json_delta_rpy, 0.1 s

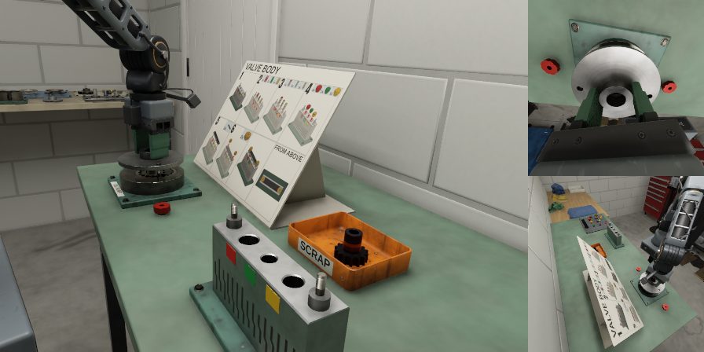R 460 224 89, 0 -1 -100, 16 -99 1, 47. Camera 154 -492 297, 62 72 -33, 77 -64 4

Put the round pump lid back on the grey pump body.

{"arm": {"position": {"x": 0.6, "y": 0.4, "z": -1.6}, "grip": 0.36}}
